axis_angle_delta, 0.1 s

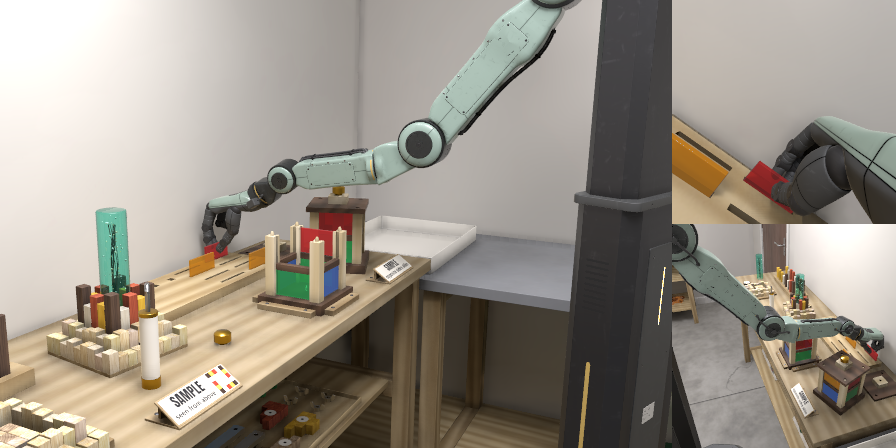R 763 342 36, 28 11 -95, 89 35 31, 2, tips 19 45 148, 31 66 150, 8 67 150, -13 48 77. Base. Camera -707 1273 467, 73 -65 -21, -67 -74 1

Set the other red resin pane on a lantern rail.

position: 0.0 0.0 0.4; rotation: 0.50 -0.86 0.10 0.1; gripper: 0.0; thumb: 0.2 1.8 -0.7; index: -0.2 -0.8 -0.3; middle: 0.0 -0.8 -0.4; ring: 0.0 0.0 -0.4
